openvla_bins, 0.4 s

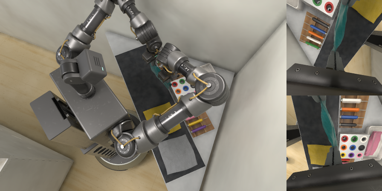R 137 -85 1053, 6 35 93, 80 -57 16, 2. L 57 -184 1096, 6 36 93, -81 57 -17, 2. Base. Camera 1969, -6 -35 -93

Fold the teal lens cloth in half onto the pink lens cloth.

128 129 128 128 128 128 11 129 129 127 128 128 128 11 128 128 89
